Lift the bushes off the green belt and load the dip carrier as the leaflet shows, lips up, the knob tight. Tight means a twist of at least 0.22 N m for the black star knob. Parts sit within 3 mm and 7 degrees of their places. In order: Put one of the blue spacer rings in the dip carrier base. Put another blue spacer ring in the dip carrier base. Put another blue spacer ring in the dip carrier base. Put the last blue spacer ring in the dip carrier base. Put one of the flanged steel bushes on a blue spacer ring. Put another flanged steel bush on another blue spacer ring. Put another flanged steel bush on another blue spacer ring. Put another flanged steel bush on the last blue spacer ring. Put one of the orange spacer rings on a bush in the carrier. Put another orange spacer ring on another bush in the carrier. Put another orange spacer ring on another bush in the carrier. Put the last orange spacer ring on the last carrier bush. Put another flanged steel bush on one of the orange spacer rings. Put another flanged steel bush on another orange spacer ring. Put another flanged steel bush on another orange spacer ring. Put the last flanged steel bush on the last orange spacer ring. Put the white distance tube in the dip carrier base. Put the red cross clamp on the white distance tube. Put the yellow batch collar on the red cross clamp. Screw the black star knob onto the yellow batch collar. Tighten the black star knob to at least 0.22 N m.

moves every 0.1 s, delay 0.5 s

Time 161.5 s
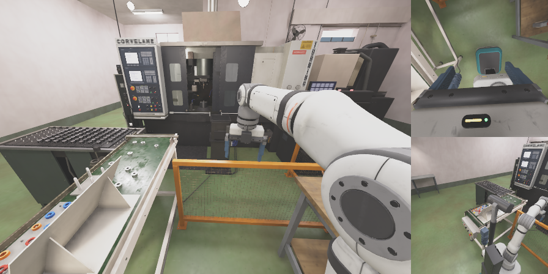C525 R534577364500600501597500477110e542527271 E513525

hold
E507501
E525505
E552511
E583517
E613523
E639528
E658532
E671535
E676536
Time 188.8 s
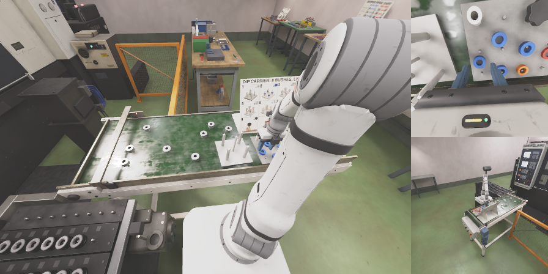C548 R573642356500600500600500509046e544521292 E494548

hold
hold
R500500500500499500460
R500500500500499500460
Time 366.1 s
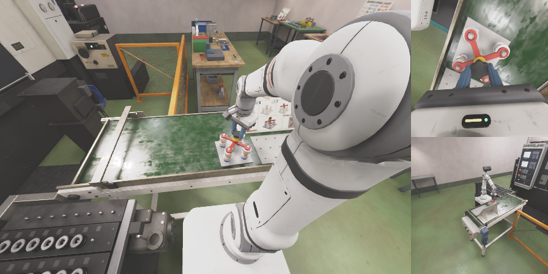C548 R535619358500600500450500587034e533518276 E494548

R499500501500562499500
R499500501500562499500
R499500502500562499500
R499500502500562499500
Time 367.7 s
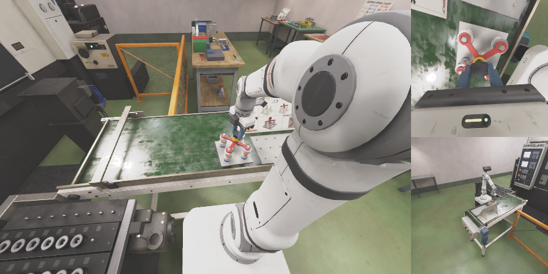C548 R535619358499600501524501403034e533518275 E494548

R500500501500543500500
R500500501500528500514
R500500500500513500500
hold
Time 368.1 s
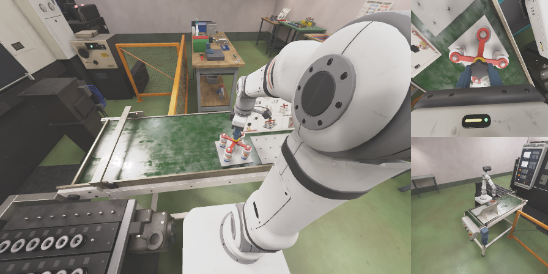C548 R535619358500600500442500419034e533518275 E494548

hold
hold
hold
R500500500500491500500
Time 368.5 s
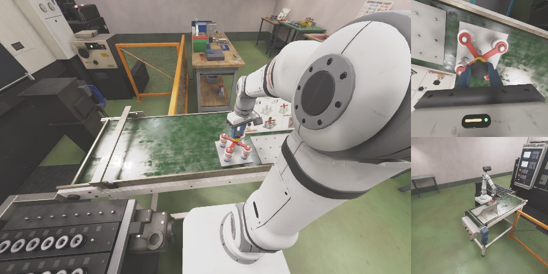C548 R535619358500600500409500458034e533518275 E494548

R500500500500474500500
R500500500500457500500
R500500500500446500500
R500500500500441500500
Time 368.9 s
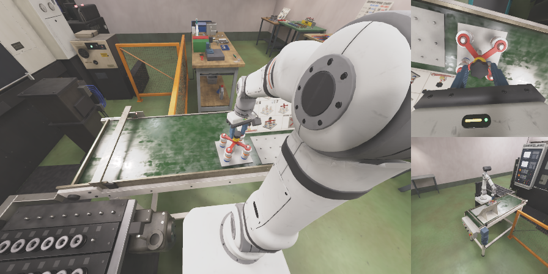C548 R535619358500600500408500460048e533518275 E494548

R500500500500439500500
R500499500500439500500
R500499500500439500500
R500500500499439500500
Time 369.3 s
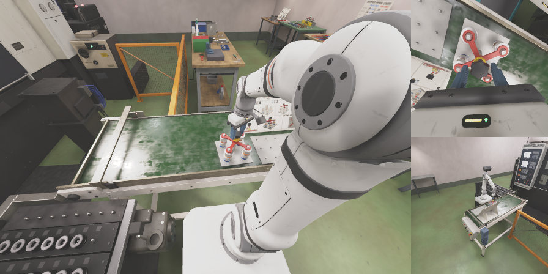C548 R535619358500600500432500427048e533518275 E494548

R500500500499438500500
R500500500500438501500
R500500500500439501500
R501500500500439500500
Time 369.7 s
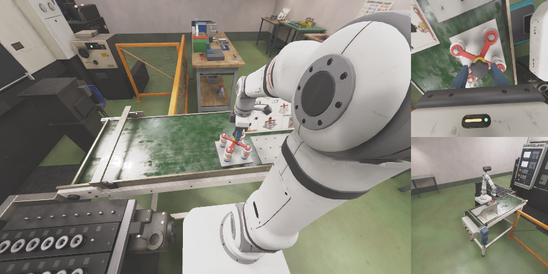C548 R535619358500600500510500400048e533518275 E494548

R500500500500439500500
R500500500500439500500
R500500500500439500500
R500500500500438500500
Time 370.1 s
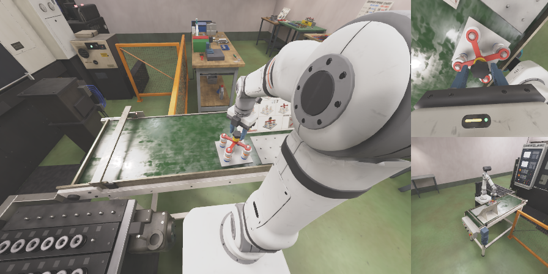C548 R535619358500600500582501443048e533518275 E494548

R500500500500439500500
R500499500500439500500
R500499500500439500500
R500500500500438500500
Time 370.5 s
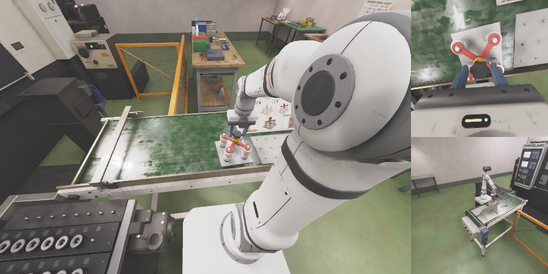C548 R535619358500600500597500524048e533518275 E494548

R500500500500439500500
R500500500500439500500
R500500500500439500500
R500500500499445500500
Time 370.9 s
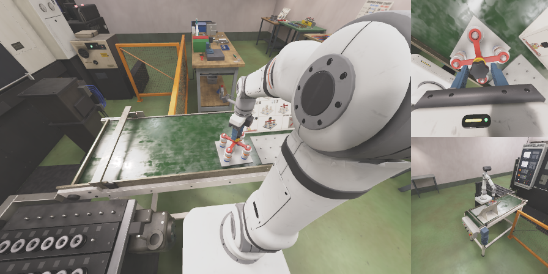C548 R535619358500600500546500589048e533518275 E494548

R500500500500457500500
R500500500500472500500
R500500499500487500500
hold
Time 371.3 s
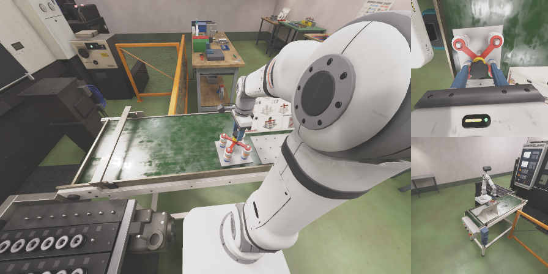C548 R535619358500600500463500593048e533518275 E494548

hold
R500499500500500500460
R500499500500500500460
R500500500500500500460
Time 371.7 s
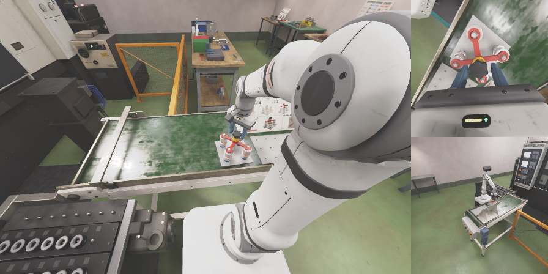C548 R535619358500600500420500561048e533518275 E494548

R500500500500500500460
hold
hold
R500500501500503501500
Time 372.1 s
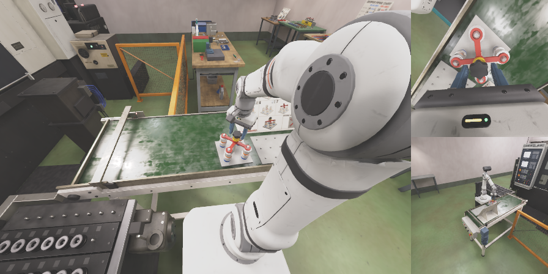C548 R535619358500600500420500560041e533518275 E494548

R500500501500518501500
R500500501500535500500
R500500501500550500500
R499500501500558500500
R499500501500561500500
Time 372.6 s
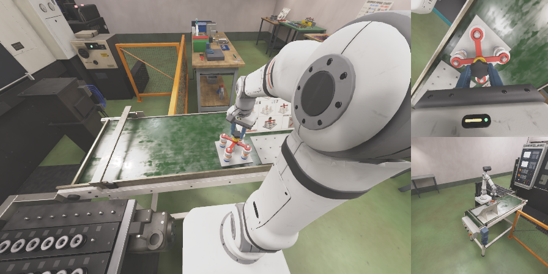C548 R535619358500600500420500560034e533518275 E494548

R499500501500562499500
R499500501500562499500
R499500501500562499500
R499500501500562499500
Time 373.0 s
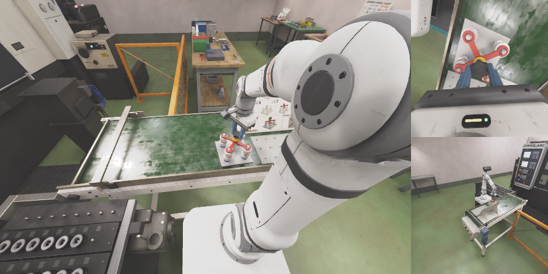C548 R535619358500600500460500592034e533518276 E494548

R500500501500562499500
R500501501500562499500
R500501501500562499500
R500501501500562499500
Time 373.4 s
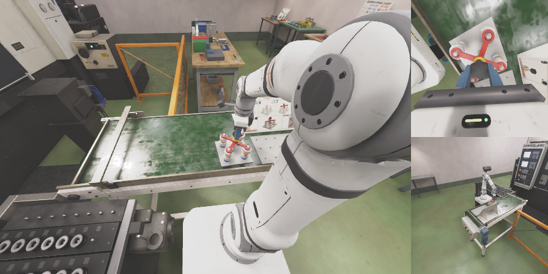C548 R535619358500600500542500591034e533518276 E494548

R500501501500562499500
R500501501500562499500
R500501501500562499500
R500501501500562499500
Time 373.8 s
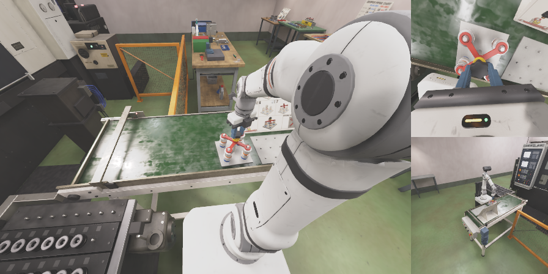C548 R535619358499600500596501527034e533518276 E494548

R500501501499562499500
R500501501499562499500
R500501501499562499500
R500501501499562499500
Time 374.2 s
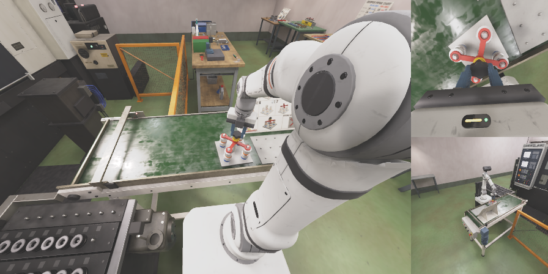C548 R535619358499600500584501445034e533518275 E494548

R500501501499562499500
R500501501499561499500
R500501501500559500500
R500500501500550500500
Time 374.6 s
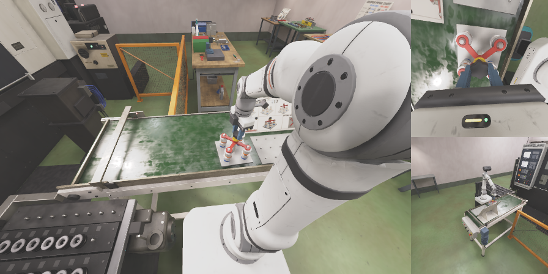C548 R535619358499600501513501401034e533518275 E494548

R500500501500537500515
R500500501500520500500
R500500501500508500500
hold
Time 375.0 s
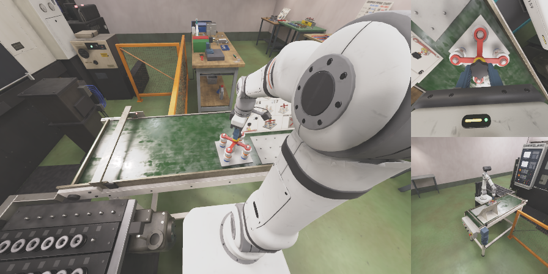C548 R535619358500600500434500425034e533518276 E494548

R500500499500497500500
R500500500500482500500
R500500500500465500500
R500500500500451500500
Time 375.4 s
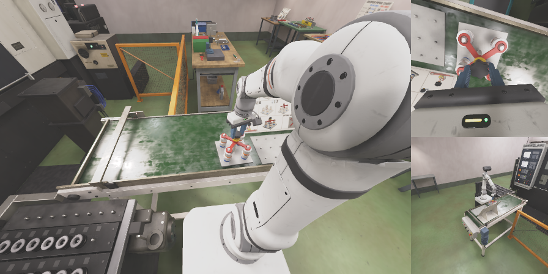C548 R535619358500600500408500460047e533518275 E494548

R500500500500443500500
R500500500500439500500
R500500500500439500500
R500500500499439500500
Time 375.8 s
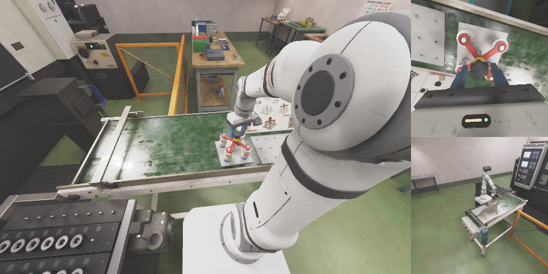C548 R535619358500600500415500447049e533518276 E494548

R500500500499439500500
R500500500500438501500
R500500500500439501500
R500499500500439500500
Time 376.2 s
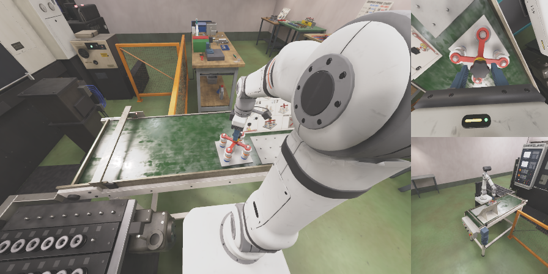C548 R535619358500600500478500402049e533518275 E494548

R500500500500439500500
R500500500500438500500
R500500499500439500500
R500499500500439500500
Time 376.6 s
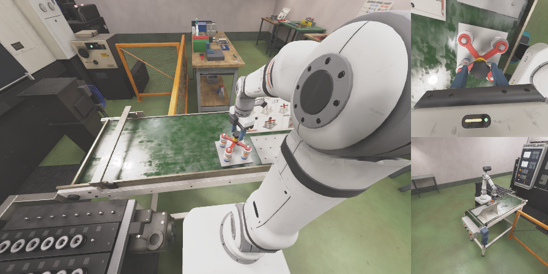C548 R535619358500600500560500420049e533518275 E494548

R500500500499439500500
R500500500499439500500
R500500500500439500500
R500500500500438501500
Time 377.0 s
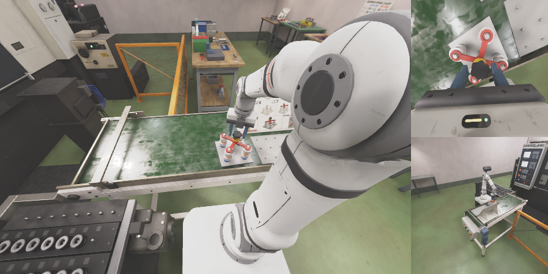C548 R535619358500600500600500492049e533518275 E494548

R500500500500438501500
R500500500500439500500
R500500500500439500500
R500499499500439500500
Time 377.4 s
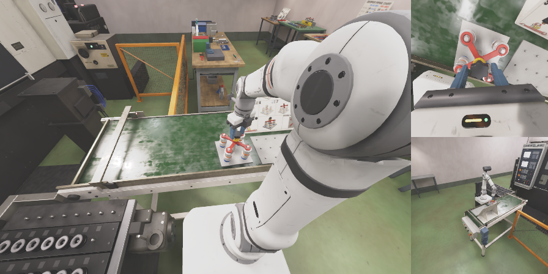C548 R535619358500600500572500570049e533518276 E494548

R501500500500441500500
R500500500500451500500
R500500500500464500500
R500499500500480501500
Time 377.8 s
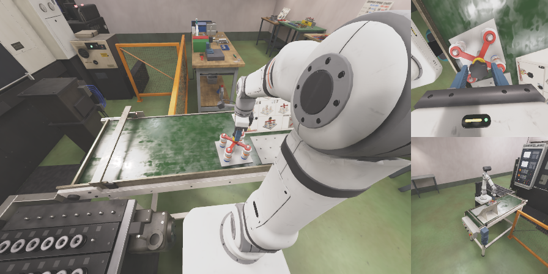C548 R535619358500600500494500600049e533518276 E494548

hold
R500500500500499500500
hold
hold
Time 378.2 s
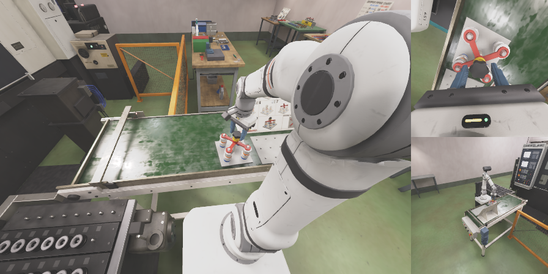C548 R535619358500600500428500569049e533518276 E494548

R500500500500500500460
R500500500500500500460
R500500500500500500460
R500500500500500500460
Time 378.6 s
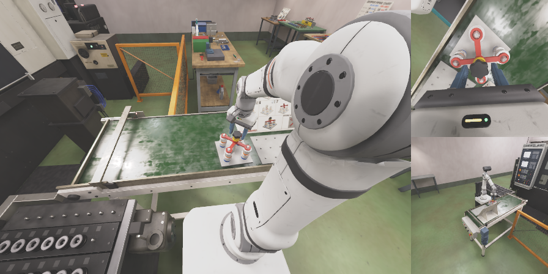C548 R535619358500600500420500560049e533518276 E494548

hold
hold
R500499501500510500500
R500500501500527500500
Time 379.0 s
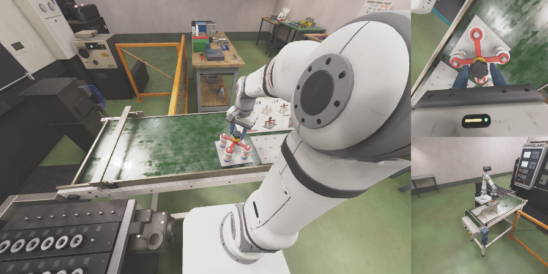C548 R535619358500600500420500560037e533518276 E494548

R500500501500543500500
R500500501500554500500
R500500501500560500500
R500500501500562499500
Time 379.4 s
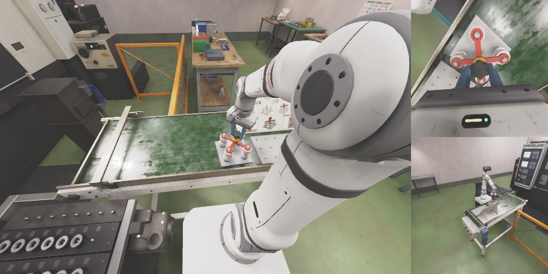C548 R535619358500600500422500563035e533518276 E494548

R500500501500562499500
R500500501500561499500
R500500501501562499500
R500500501501562499500
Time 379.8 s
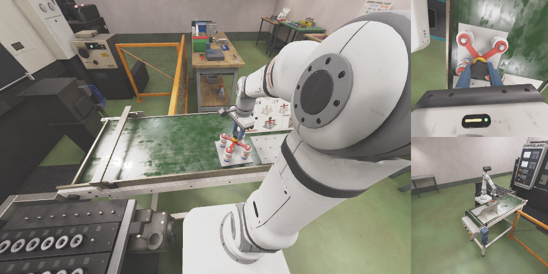C548 R535619358500600500480500598035e533518276 E494548

R500500501500562499500
R500500501500561499500
R500500501500561499500
R500500501500561499500
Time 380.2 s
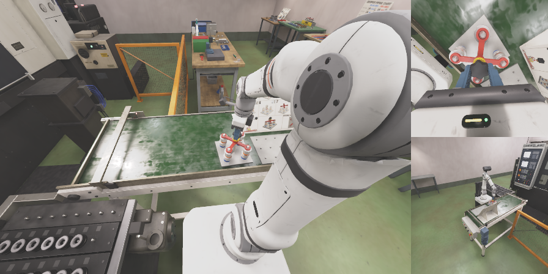C548 R535620358500600500561500579035e533518276 E494548

R500500501500562499500
R500500501500562499500
R500500501500561499500
R500500501500561499500
